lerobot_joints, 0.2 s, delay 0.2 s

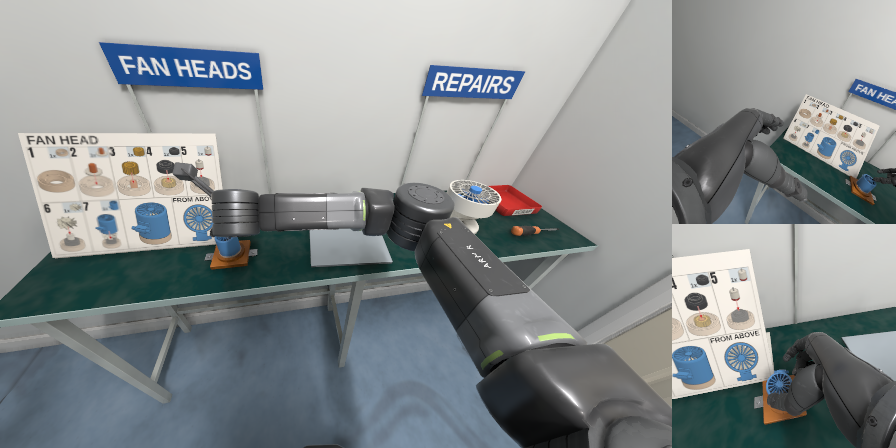R joints 97 19 -87 94 -143 79 -46, 637 17 120, 41 50 -76, 77 -64 0, 38, tips 15 11 124, 15 84 125, 6 43 73, -10 40 63, -21 39 58. L joints 14 49 61 125 82 -89 56, 380 438 285, 58 -64 -50, -80 -56 -22, 96, tips 15 12 123, 21 -106 124, 4 -106 125, -13 -107 122, -28 -104 102. Torso joints 189. Base. Head -25 32. Camera 153 -35 482, 68 -36 -64, -41 -91 7
{"right_j1.pos": 96.7, "right_j2.pos": 19.0, "right_j3.pos": -87.5, "right_j4.pos": 94.2, "right_j5.pos": -143.0, "right_j6.pos": 78.8, "right_j7.pos": -46.5, "right_grip.pos": 40, "right_thumb_x.pos": 14.9, "right_thumb_y.pos": 10.6, "right_thumb_z.pos": 124.4, "right_index_x.pos": 15.0, "right_index_y.pos": 83.7, "right_index_z.pos": 125.4, "right_middle_x.pos": 6.4, "right_middle_y.pos": 43.4, "right_middle_z.pos": 72.7, "right_ring_x.pos": -9.5, "right_ring_y.pos": 40.4, "right_ring_z.pos": 63.0, "right_little_x.pos": -21.0, "right_little_y.pos": 38.9, "right_little_z.pos": 58.4, "left_j1.pos": 14.3, "left_j2.pos": 49.4, "left_j3.pos": 61.5, "left_j4.pos": 125.5, "left_j5.pos": 82.1, "left_j6.pos": -88.5, "left_j7.pos": 55.7, "left_grip.pos": 100, "left_thumb_x.pos": 15.0, "left_thumb_y.pos": 12.0, "left_thumb_z.pos": 123.1, "left_index_x.pos": 21.1, "left_index_y.pos": -105.6, "left_index_z.pos": 124.2, "left_middle_x.pos": 4.0, "left_middle_y.pos": -106.2, "left_middle_z.pos": 125.3, "left_ring_x.pos": -12.6, "left_ring_y.pos": -106.9, "left_ring_z.pos": 121.5, "left_little_x.pos": -28.1, "left_little_y.pos": -104.4, "left_little_z.pos": 102.2, "t1.pos": 189.0, "forward.pos": 0.0, "left.pos": 0.0, "turn_left.pos": 0.0, "pan.pos": -24.6, "tilt.pos": 31.6}

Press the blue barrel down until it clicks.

{"right_j1.pos": 100.8, "right_j2.pos": 26.1, "right_j3.pos": -84.3, "right_j4.pos": 103.3, "right_j5.pos": -137.7, "right_j6.pos": 83.2, "right_j7.pos": -48.3, "right_grip.pos": 42, "right_thumb_x.pos": 14.6, "right_thumb_y.pos": 8.1, "right_thumb_z.pos": 124.0, "right_index_x.pos": 14.8, "right_index_y.pos": 84.4, "right_index_z.pos": 125.8, "right_middle_x.pos": 6.4, "right_middle_y.pos": 43.4, "right_middle_z.pos": 74.1, "right_ring_x.pos": -9.5, "right_ring_y.pos": 40.4, "right_ring_z.pos": 66.1, "right_little_x.pos": -20.7, "right_little_y.pos": 39.0, "right_little_z.pos": 58.8, "left_j1.pos": 14.2, "left_j2.pos": 49.2, "left_j3.pos": 61.4, "left_j4.pos": 125.5, "left_j5.pos": 82.0, "left_j6.pos": -88.5, "left_j7.pos": 55.5, "left_grip.pos": 100, "left_thumb_x.pos": 15.0, "left_thumb_y.pos": 11.9, "left_thumb_z.pos": 123.1, "left_index_x.pos": 21.1, "left_index_y.pos": -105.6, "left_index_z.pos": 124.2, "left_middle_x.pos": 4.0, "left_middle_y.pos": -106.2, "left_middle_z.pos": 125.3, "left_ring_x.pos": -12.6, "left_ring_y.pos": -106.9, "left_ring_z.pos": 121.5, "left_little_x.pos": -28.1, "left_little_y.pos": -104.4, "left_little_z.pos": 102.2, "t1.pos": 189.4, "forward.pos": 0.0, "left.pos": 0.0, "turn_left.pos": 0.0, "pan.pos": -24.6, "tilt.pos": 31.7}
